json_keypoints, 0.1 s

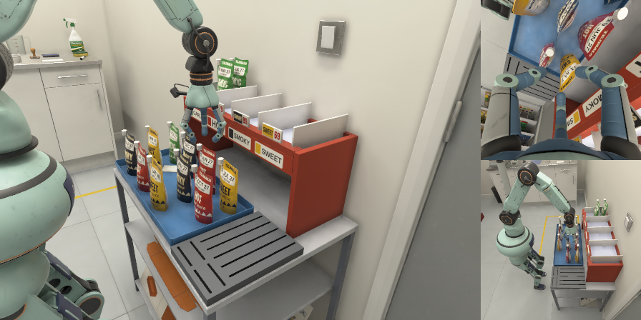R 443 -57 252, 2 0 -100, 100 0 2, 52, tips 0 -34 147, 29 17 147, -30 18 146. Base. Camera 57 -773 571, 52 73 -44, 82 -58 2
{"arm": {"points": [440.8, -57.5, 371.9, 406.8, -57.4, 251.3, 479.0, -57.5, 252.5], "thumb": [0.0, -33.7, 146.6], "index": [29.4, 17.3, 146.9], "middle": [-29.6, 17.5, 146.3]}, "base": [0.0, 0.0, 0.000]}

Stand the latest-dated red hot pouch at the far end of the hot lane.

{"arm": {"points": [423.4, -82.4, 337.9, 388.1, -82.5, 217.7, 460.1, -82.6, 218.1], "thumb": [0.0, -34.1, 146.4], "index": [29.5, 17.5, 146.9], "middle": [-29.6, 17.4, 146.2]}, "base": [0.1, 0.1, 0.000]}
